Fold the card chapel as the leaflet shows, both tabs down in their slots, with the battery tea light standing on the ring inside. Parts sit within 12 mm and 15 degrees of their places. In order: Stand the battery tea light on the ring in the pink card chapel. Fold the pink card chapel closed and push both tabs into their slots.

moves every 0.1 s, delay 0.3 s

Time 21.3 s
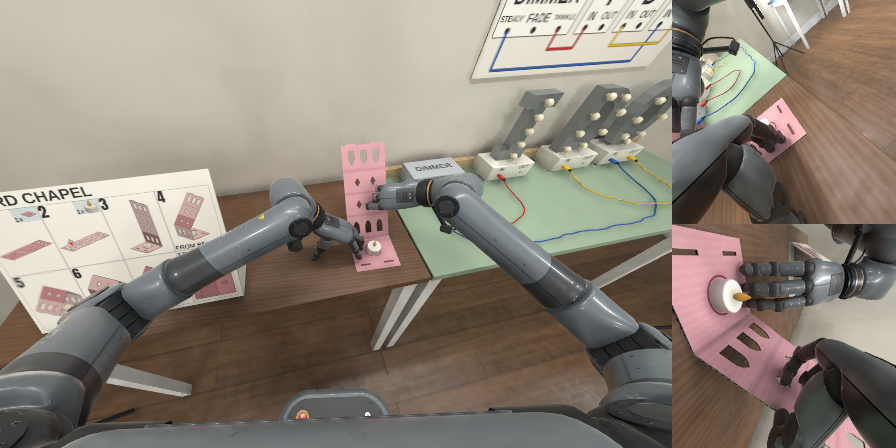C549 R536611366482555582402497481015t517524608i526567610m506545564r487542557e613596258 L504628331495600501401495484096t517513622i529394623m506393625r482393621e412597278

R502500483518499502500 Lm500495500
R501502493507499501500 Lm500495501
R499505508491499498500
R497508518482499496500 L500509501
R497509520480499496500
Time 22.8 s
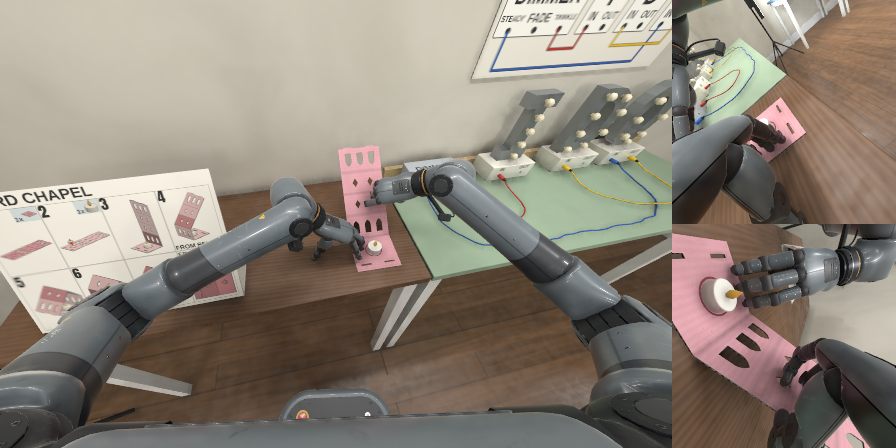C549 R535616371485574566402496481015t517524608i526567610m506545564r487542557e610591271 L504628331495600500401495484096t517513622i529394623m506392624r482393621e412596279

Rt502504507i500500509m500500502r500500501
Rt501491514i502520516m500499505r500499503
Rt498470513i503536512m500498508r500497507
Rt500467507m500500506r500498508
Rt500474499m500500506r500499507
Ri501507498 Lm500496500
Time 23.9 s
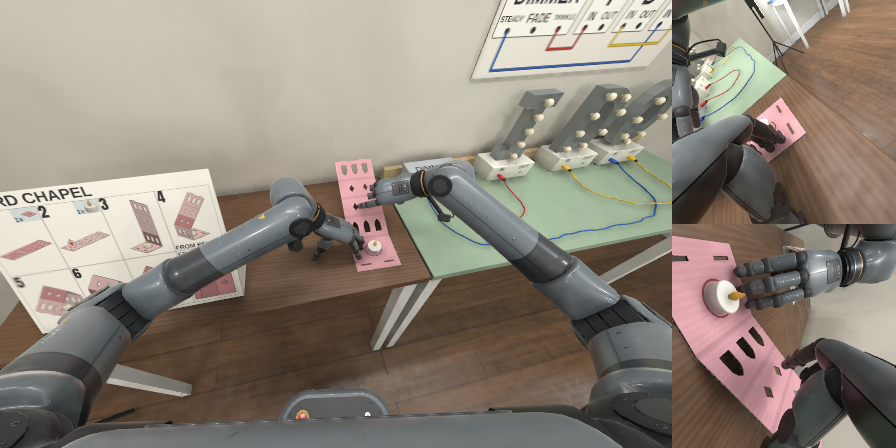C549 R535616371484574565402497480070t517488622i529605624m506544575r487540567e610591271 L504628331495600500401495484096t517513622i529394623m506393625r482393621e412596279

R511496503492507509500t500512502i499489501
R513495505490509512500t500513502i499485501 L500509500m500497500
R512496507490509512500i499487500
R511498509489509512500i499488500
R510499510489509512500i499489500
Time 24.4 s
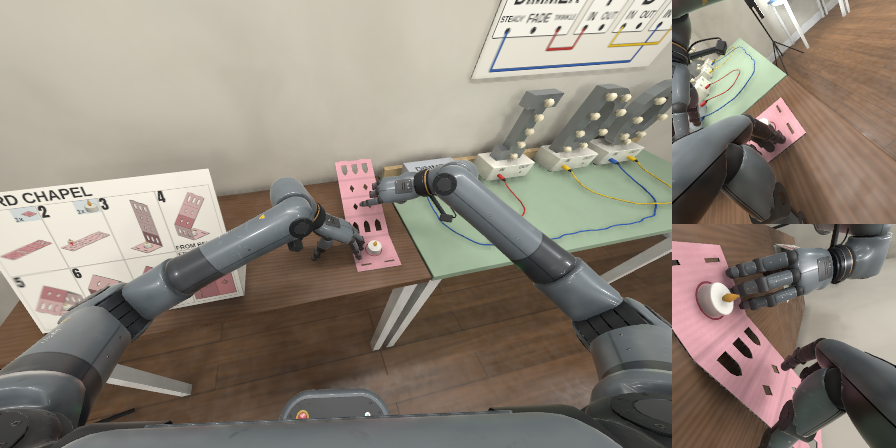C549 R538615371482577561402487488059t517495623i528596625m506544575r487540567e610592269 L504628331495600500401495484096t517513622i529394623m506392625r482393621e412596279

R509500511490509512500t500495499i500495500
R509500513490509512500t500495499i500499500
R508501513490509513500t500502499i500498500 Lm500498501
R508501513490509513500t500508499
R508502513490509512500t500510500
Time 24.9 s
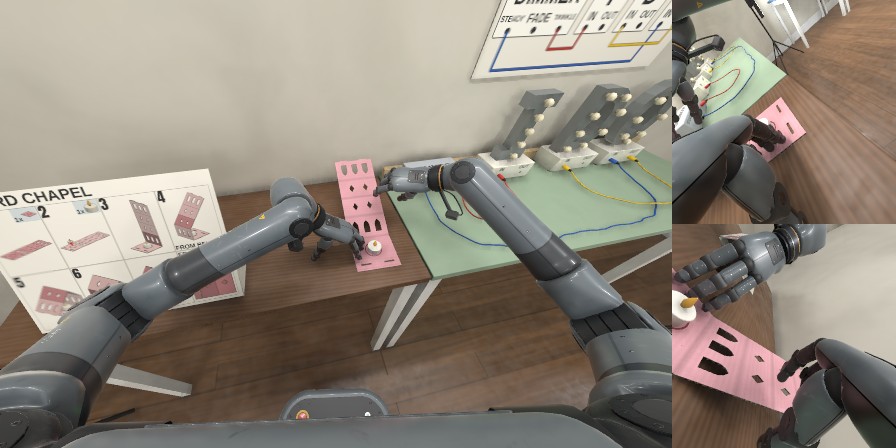C549 R543614375473583549407464509045t517500624i527580625m506544575r487540567e608593270 L504628331495600500401495484096t517513622i529394623m506392624r482393621e412596279

R508501514490509512500t500511500
R507502514490509512500t500509500i499489498m500500499r500500499
R506502514490509512500t500498500i500500499 Lm500498501
R506502513490510512500t500499500i500502500m500499500r500499500
R505502513490510512500t500502500m500500501r500500501
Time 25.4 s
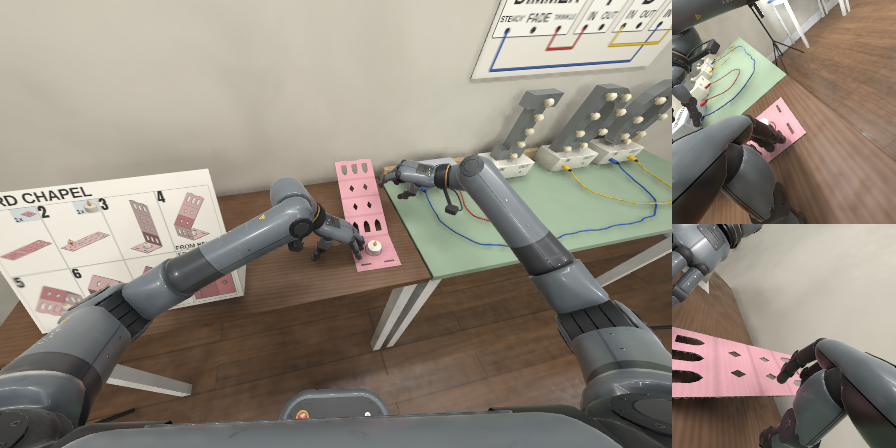C549 R546614381460583539422447533033t517511624i526578625m506544575r487540567e605595272 L504628331495600500401495484096t517513622i529394623m506392624r482393621e412596279

R504503513490509512500t500504500
R503504513490509512500
R502504512489509512500
R501504512490509512500
R501504512490510513500 Lm500498501
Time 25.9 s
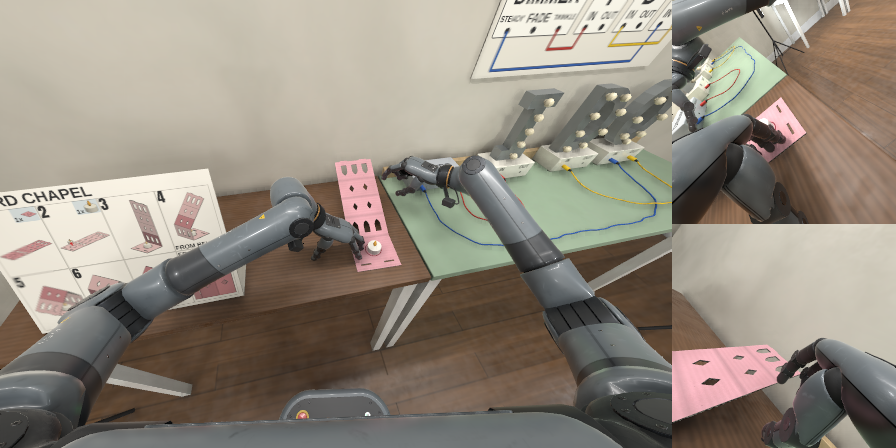C549 R548614387448579531443440556030t517514624i526578625m506544575r487540567e602597274 L504628331495600500401495484096t517513622i529394623m506393625r482393621e412596279

R500504512490509513500
R499505512490509512500
R498505512490509512500
R497506511489509512500
R497505511489509512500
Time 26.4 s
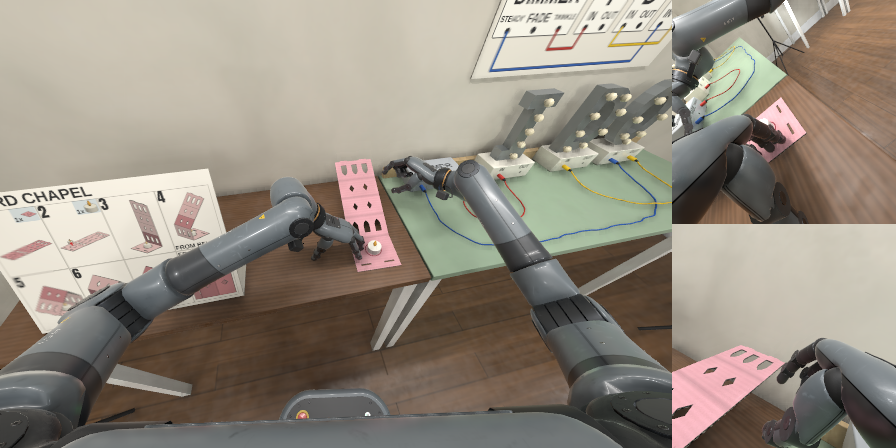C549 R547616393434571527469442575030t517514624i526578625m506544575r487540567e599599275 L504628331495600500401495484096t517513622i529394623m506393625r482393621e412596279

R497505511490510512500 Lm500499501
R496506511490510512500
R495506510489509512500
R494506510489509512500 Lm500499500
R492506510488509511500
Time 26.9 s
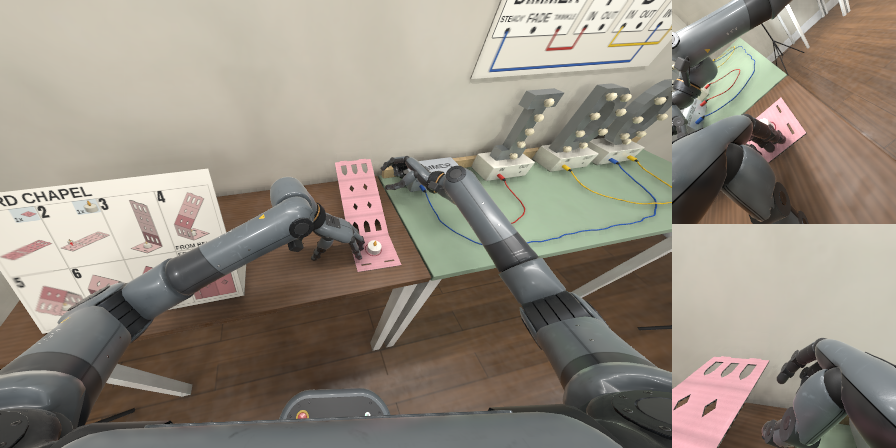C549 R545617399424559526496455589030t517514624i526578625m506544575r487540567e596600277 L504628331495600500401495484096t517513622i529394623m506393625r482393621e412596279

R489506510488508510500
R484502506486506508500
R478497502483504506500
R482484496482503504500
R492471489482502503500 Lm500499502
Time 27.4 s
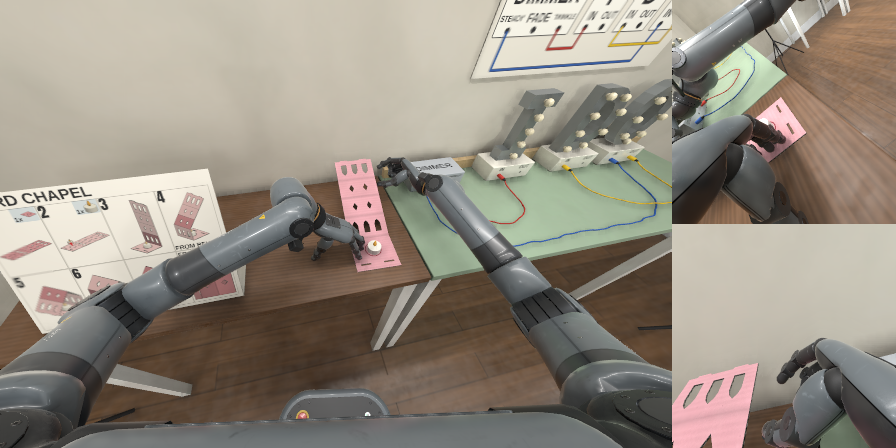C549 R540619403417548527517477596030t517514624i526578625m506544575r487540567e593600279 L504628331495600500401495484096t517513622i529394623m506393624r482393621e412596279

R501466485482502503500
R504468483482503502500 Lm500501502
R505471482481503501500
R505474480481503501500 Lm500502501
R506476477482503501500
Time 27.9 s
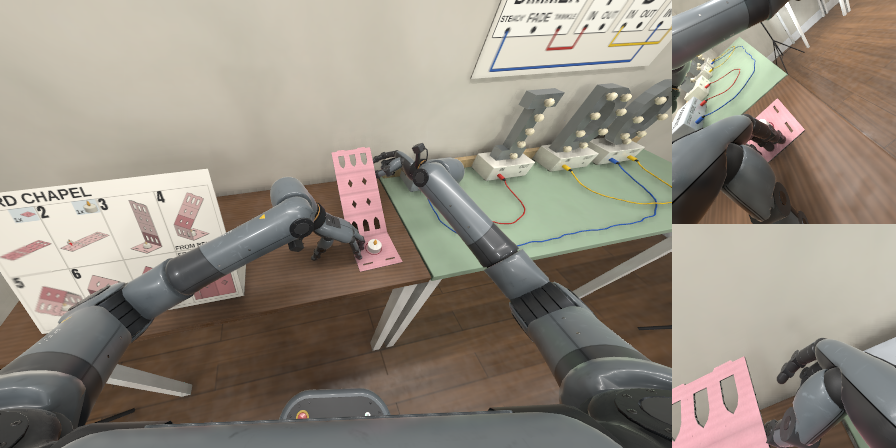C549 R534606398414549516523510597029t517515624i526578625m506544575r487540567e596597280 L504628331495600500401495484096t517513622i529394623m506391624r482393621e412596279

R506478473482503501500
R507480470482503501500t501499499 Lm500503502
R508482467481503500500
R509485464481503499500
R509488461483503499500t500499500 Lm500504502
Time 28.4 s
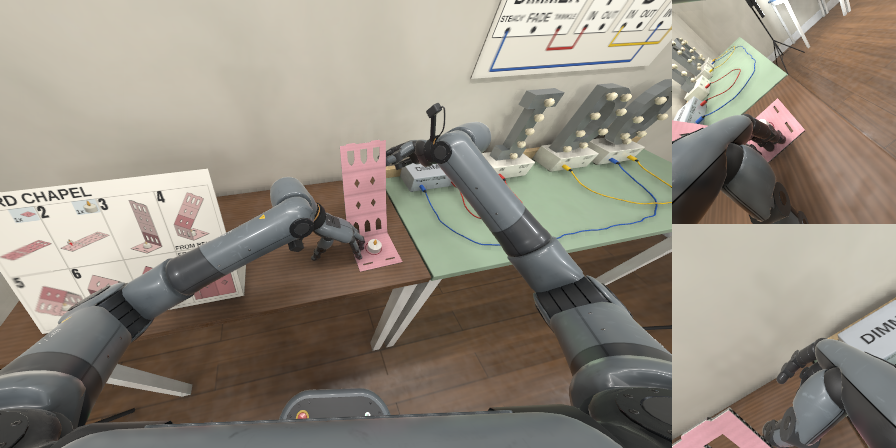C549 R537592384414551506530542586029t517515624i526578625m506544575r487540567e603591279 L504628331495600500401495484096t517513622i529394623m506391624r482393621e412596278

R509493458484502499500
R510497457485502499500
R510500458487502498500
R509503457489501498500t499500500 Lm500505502
R508507458491500498500
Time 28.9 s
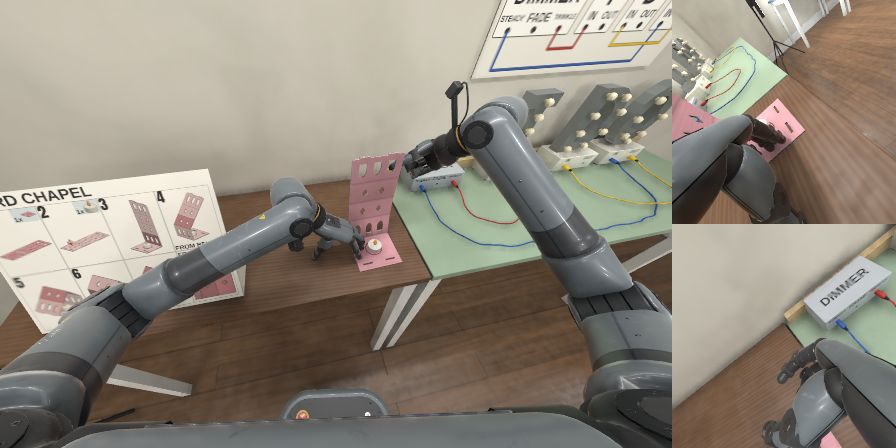C549 R542585363415552497537565566030t517514623i526578625m506544575r487540567e611587273 L504628331495600500401495484096t517513622i529394623m506392625r482393621e412596278

R508511459492500499500t499500501
R507517461493498500500
R506523463494495500500
R504530469496492502500 Lm500506501
R502536476497489504500
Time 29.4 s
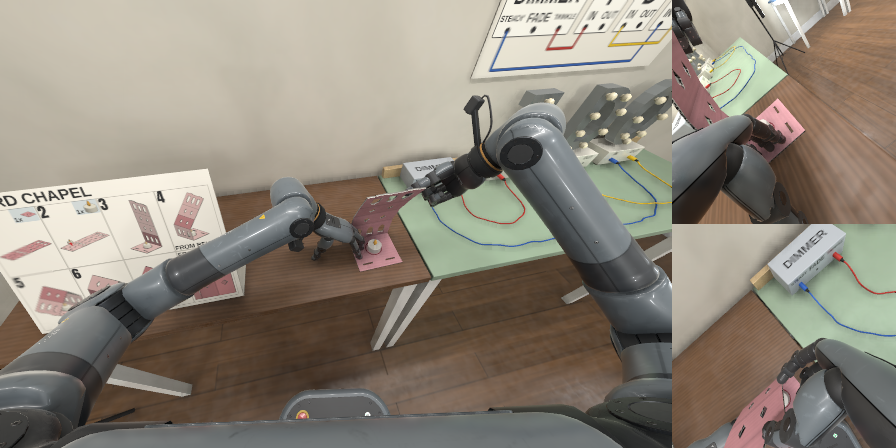C549 R547588339416553491541574552030t517514624i526578625m506544575r487540567e618589258 L504628331495600501401495484096t517513622i529394623m506392625r482393621e412597278

R501539484498487506500
R500541492499486506500 L499508500m500508503
R499538498500488505500t499501499 Lr500498499
R499530502500491504500 Lm500509503
R499519504500494502500
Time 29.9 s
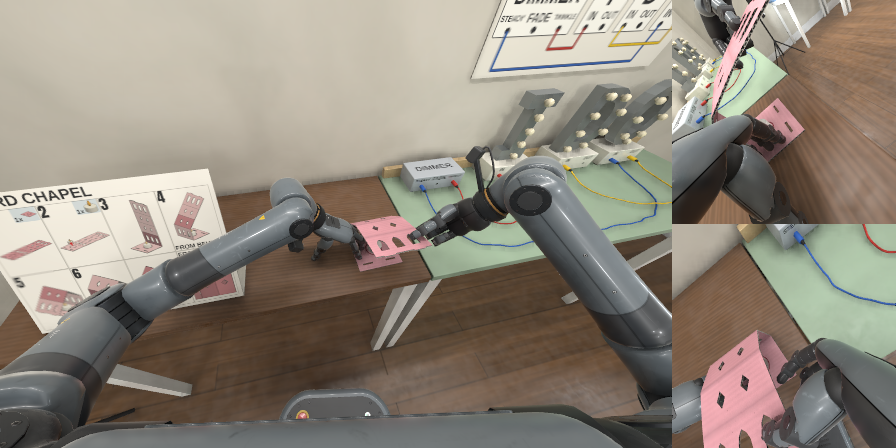C549 R549606325416547473527579555031t517513624i526578625m506544575r487540567e617596244 L504628331495600501401495484096t517513622i529394623m506390623r482394621e412597278

R500508503 Lm500510503
Rt498502500 Lm500511503
Rt499503500
Rt499502500i500499500 Lm500512503
R503501501500499500500t500501500i500496500
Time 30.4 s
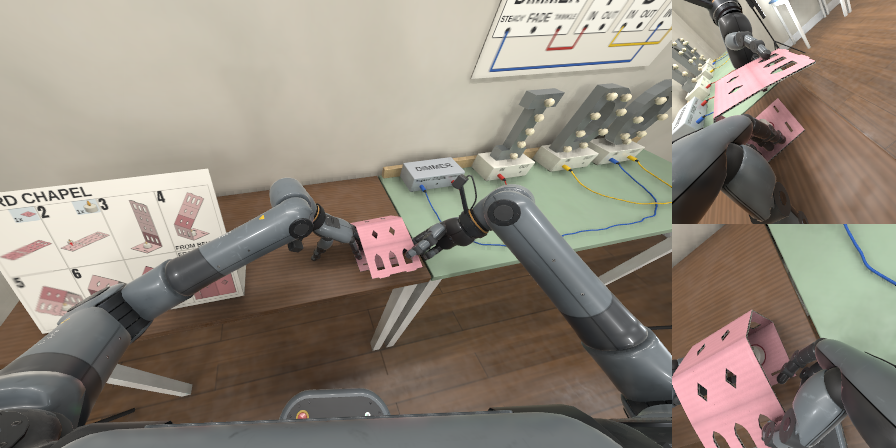C549 R548617325418543463516580557031t517513623i526578625m506544575r487540567e615598244 L504628331495600500401496484096t517513622i529394623m506390624r482393621e412597278

R507500501t501500500 Lm500513503
R506501502499498500500t501500500i499495500
R502503503499497500500t500501500i500496500
R499504503500497500500t499501500i499496500 Lm500514503
R498504503500498501500i499496500
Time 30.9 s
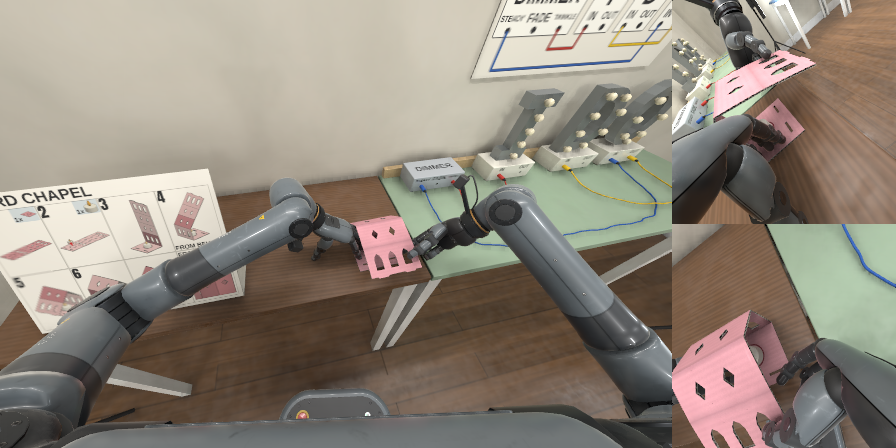C549 R550617324418543462516580557029t517513624i526574625m506544575r487540567e616598244 L504628331496600500401496484096t517513622i529394623m506391624r482393621e412597278

R498503503500498501500i500496500 Lr500499500
R498503503500497500500i500496500 Lm500515504
R499503503i499496500
R499503504499498500500i499496500 Lm500515503
R498503504499497500500i499495500
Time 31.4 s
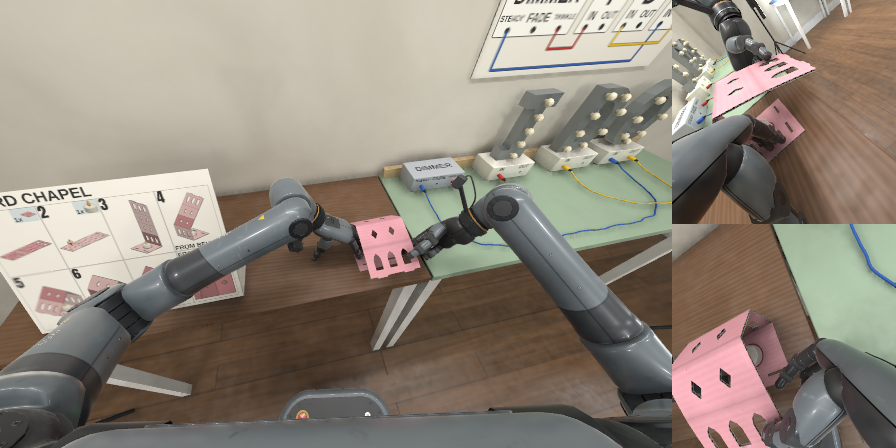C549 R549618325420542458512581558027t517512624i525568625m506544575r487540567e615598247 L504628331496600500401496484096t517513622i529394623m506391624r482393621e411597278

R498503504i499495500
R498503503500498500500i499495500
R498502503500497500500i499495500
R498502504500497500500i499495500 Lm500514502
R498502504499498500500i499495500
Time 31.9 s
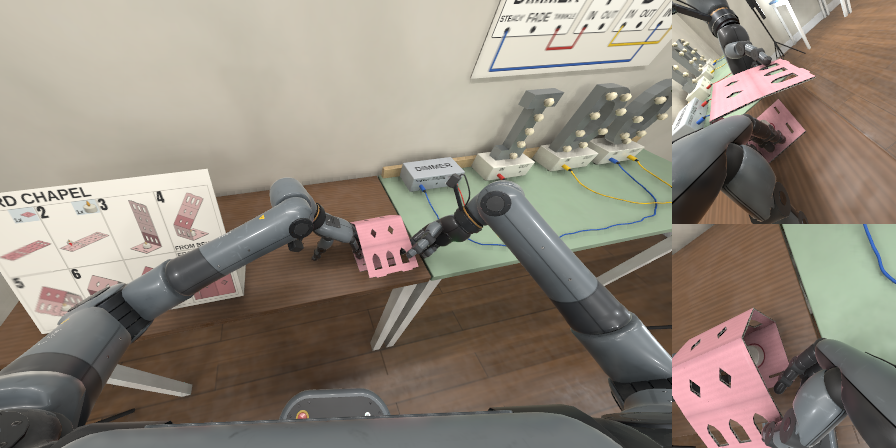C549 R548620326422542454510581558023t516513624i525561625m506544575r487540567e614598249 L504628331496600501401496484096t517513622i529394623m506393625r482393621e411597278

R499502504501499500500i499494500 Lm500514502
R499501504504499501500t501505500i500496500
R498501503507500501500t501514499i499491496m500500498r500500498
R498501504509500502500t502524496i499483490m500500497r500500497 Lm500513502r500501500
R499501505511500503500t503532491i498477484m500500497r500500497
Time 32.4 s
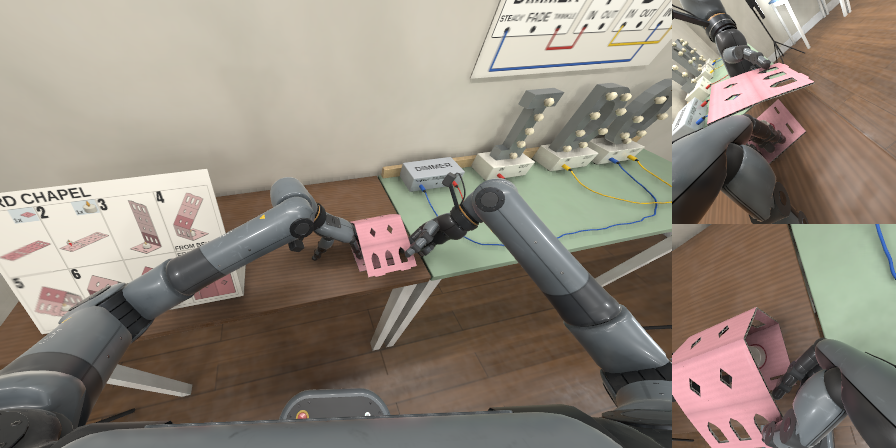C549 R547621328424543451507580559020t516512624i524553626m506544575r487540567e613598251 L504628331495600501401495484096t517513622i529394623m506394625r482392621e412597278

R498501506513500504500i499483488m500500497r500500497
R498501506514501504500t502524492i498481490m500500497r500500497
R499501506514501503500m500500497r500500497 Lm500512502
R498501506514500503500t502524492i498478487m500500497r500500497
R497501506514500504500t503527491i498477485m500500497r500500497
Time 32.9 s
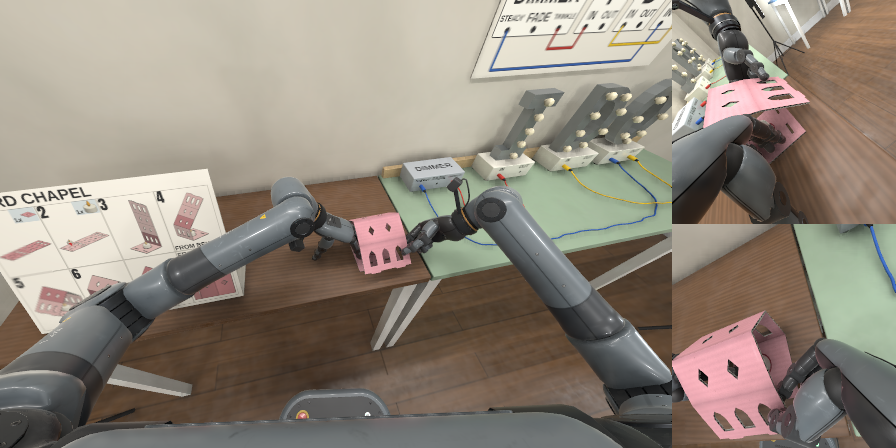C549 R546621330422548460503567574000t517528622i523542620m506544571r487540563e612601245 L504628331495600500401495484096t517513622i529394623m506394625r482393621e412597279

R497501505514500504500t503528490i498477484m500500497
R497501505513500504500m500500497r500501498
R498501504509500502500 Lm500511502
R499501502504500501500m500501497r500501498 Lm500510502
hold
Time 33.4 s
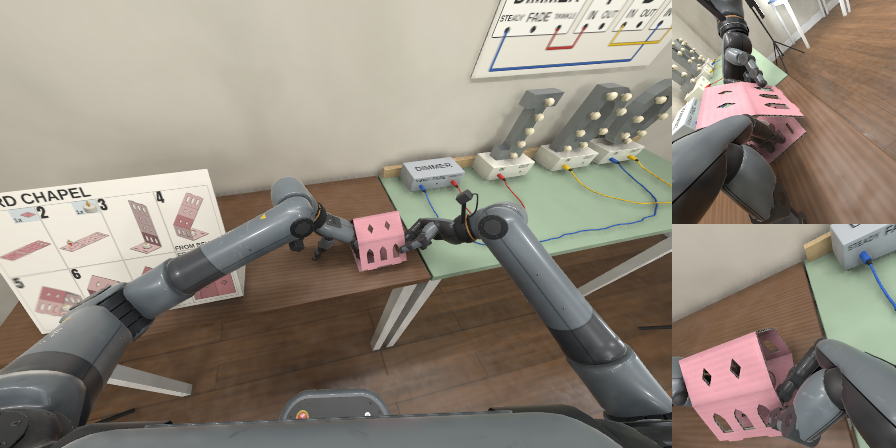C549 R545622333419551473499546589000t517527623i523541621m506544567r487540559e609605237 L504628331495600500401495484096t517513622i529394623m506394625r482393621e412596279

hold
Rt504529490r500501499
Lm500509503
hold
R498501501
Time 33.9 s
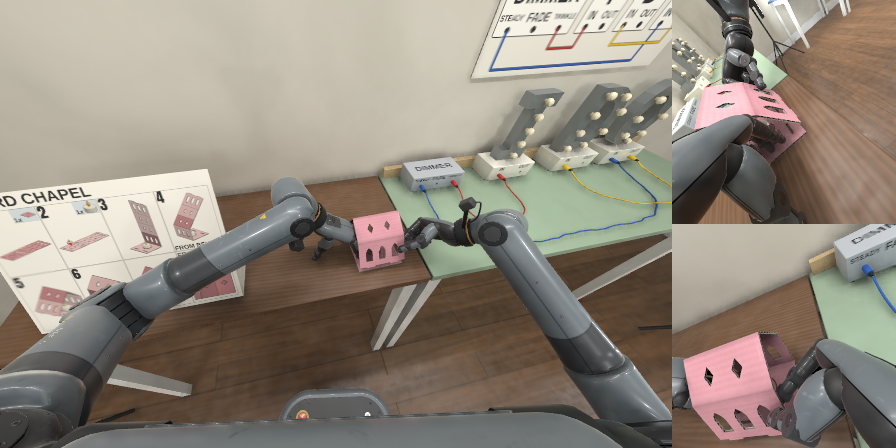C549 R545622334418551476499540591000t516527623i523541621m506545563r487542557e609606236 L504628331495600500401495484096t517513622i529394623m506394625r482393621e412596279

Lm500509502
Lm500508502
hold
hold
R499500501504500501500
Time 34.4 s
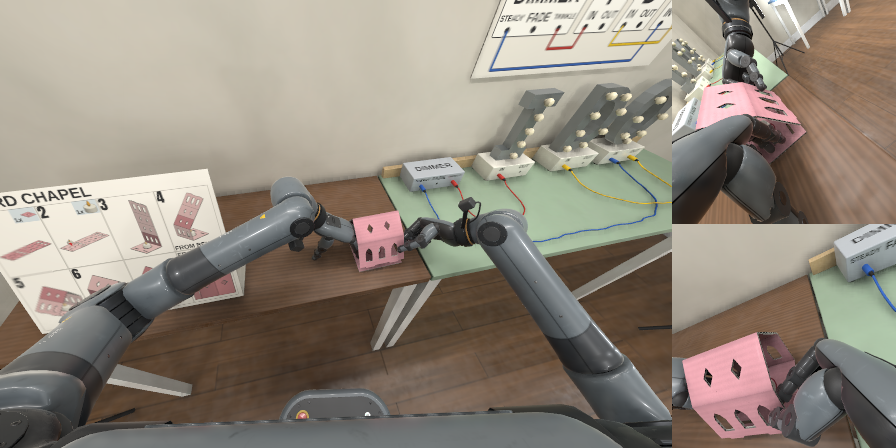C549 R545622334418551476499541591000t516528623i523541621m506545563r486543556e609606236 L504628331495600501401495484096t517513622i529394623m506394625r482393621e411596279

R499501501509500502500 Lm500507501
R499501501510500502500
R499501501510500502500
R499502500510500502500 Lm500507502
R499501500510500503500
R499501500510500503500
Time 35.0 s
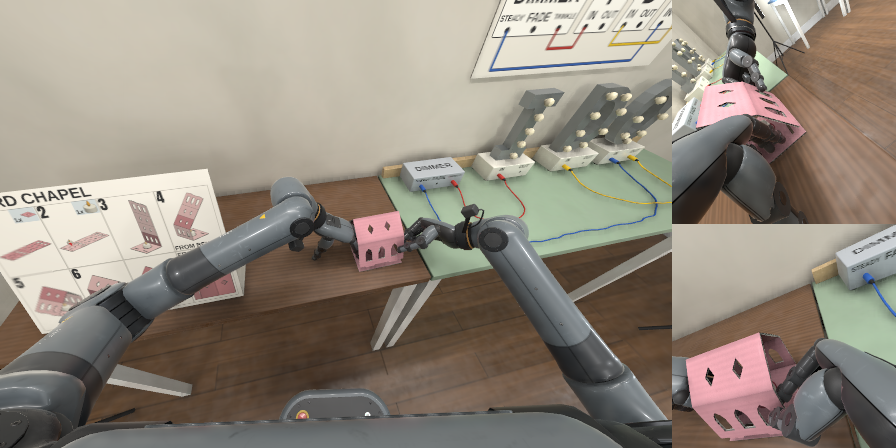C549 R545622335416552482498530595000t516528623i523541621m506545563r486543556e607608232 L504628331495600500401495484096t517513622i529394623m506394624r482393621e412596279

R499502501510501502500 Lm500507502
R499502501510501502500
R499501501510500503500
R499502500510500503500 Lm500506502
R499502501509500502500
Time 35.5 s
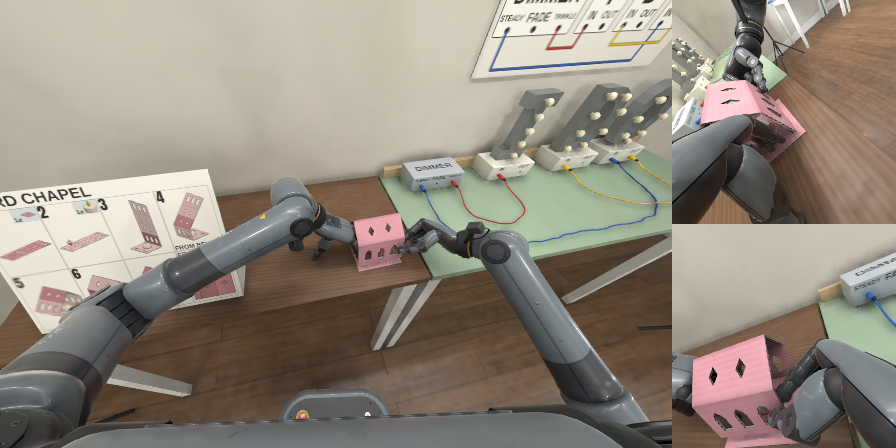C549 R545623335414551492497511599000t516528623i523541621m506545563r486543556e603611226 L504628331495600500401495484096t517513622i529394623m506394624r482393621e412596279

R499501501506500501500
hold
Rt505528490i498476483
hold
R499501500 Lm500506503
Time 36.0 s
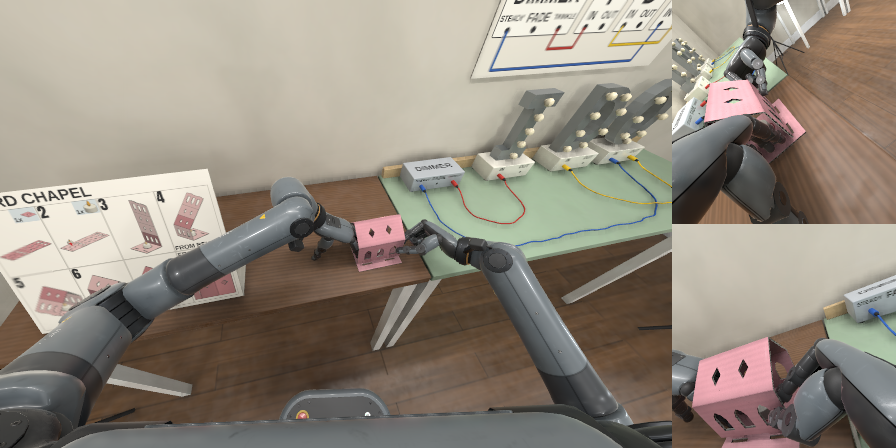C549 R545623335413548499497497600000t516528623i523541621m506545563r486543556e600612222 L504628331495600501401495484096t517513622i529394623m506393624r482393621e412596279

R499502499
R500503499
R499505500 Lm500506502r500499500
R499506500
R499505500
R499504499
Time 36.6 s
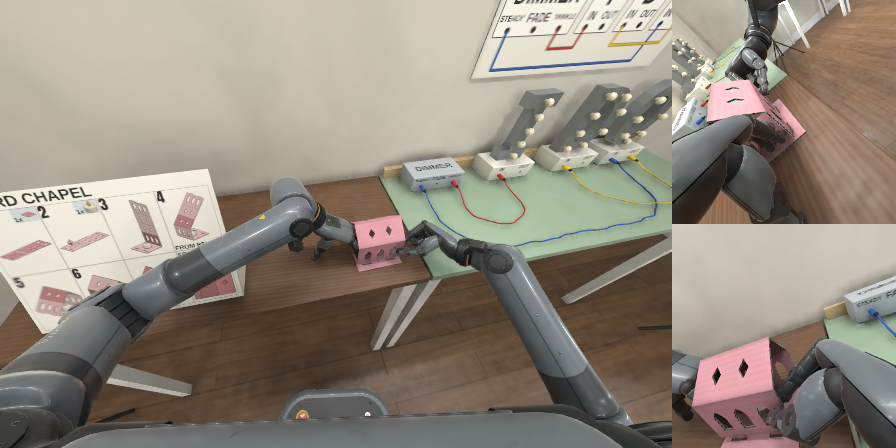C549 R545624335412548499497497600000t517528623i523541621m506545563r486543556e600612222 L504628331495600501401495484096t517513622i529394623m506393625r482393621e411597278

hold
R500504499
R500504500
R499505500
Lm500507502
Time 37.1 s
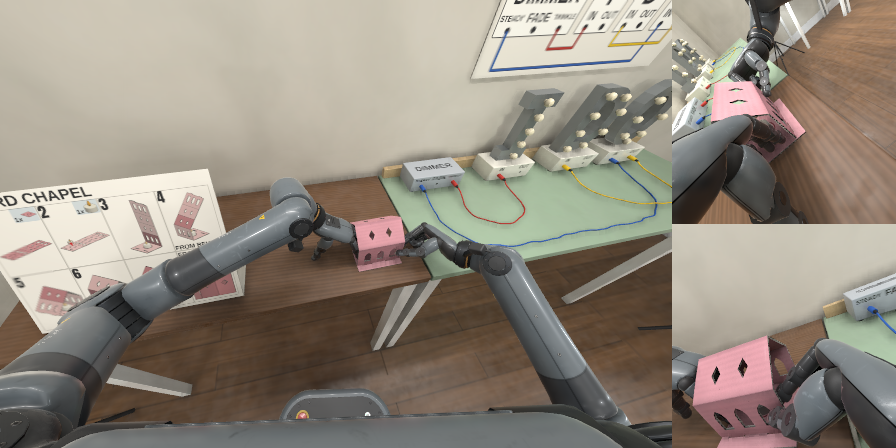C549 R545625334413548499497497600000t517528623i523541621m506545563r486543556e600612221 L504628331495600501401496484096t517513622i529394623m506392625r482393621e411597278

hold
R499504500
hold
Lm500508502
L499507500498500502500
L498505500499500499500
L497502500500500498500
L495498499500500498500
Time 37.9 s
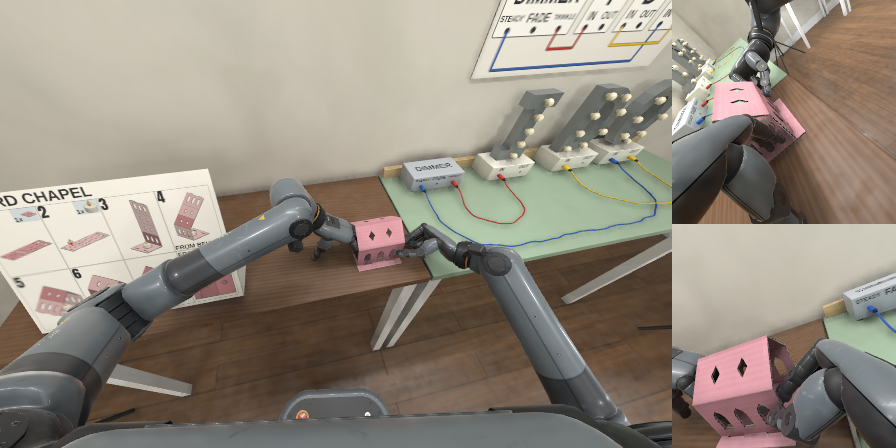C549 R545625334412548499497496600000t517528623i523541621m506545563r486543556e600613221 L504628331496600501401496484096t517513622i529394623m506392624r482393621e411597278

L490496498500500499500
L486495497m500497499
L490497497m500494498
L496499500m500494498
hold
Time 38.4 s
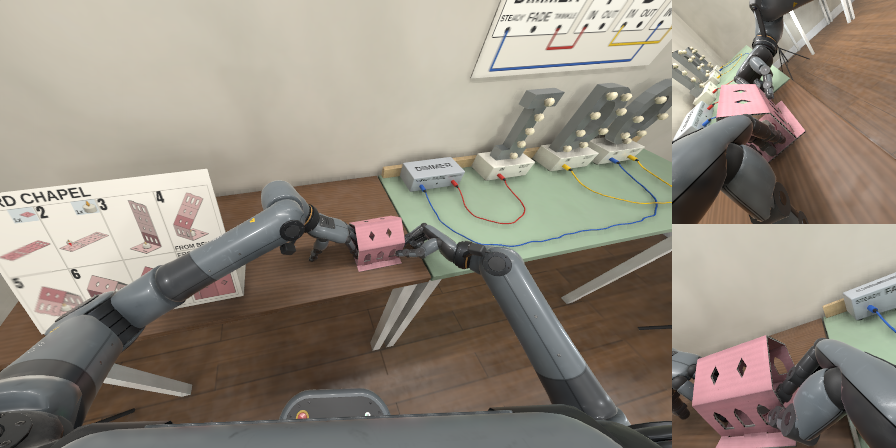C549 R545625334412548499497497600000t517528623i523541621m506545563r486543556e600612221 L501627330501600502401501484096t517513622i529394623m506400626r482393621e407597273

hold
Rt502521494i498481488 L493498499
Rt501507498i500493496 L485495497
Rt500499500i500501500 L483493496
Rt500499500 L485492495
